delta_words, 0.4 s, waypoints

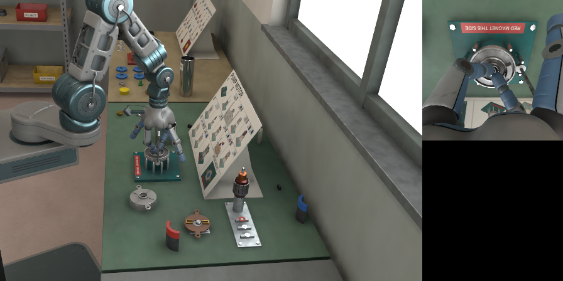R -111 840 1371, 0 100 0, 58 0 82, 2, tips 0 -11 156, 107 0 151, 0 10 156, -107 0 151. Base. Camera 919, 4 50 86, 100 -8 0

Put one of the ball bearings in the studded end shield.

R down 1 tipaway 0 open 15t500494501i516500487m500508501r483500487 B500500500
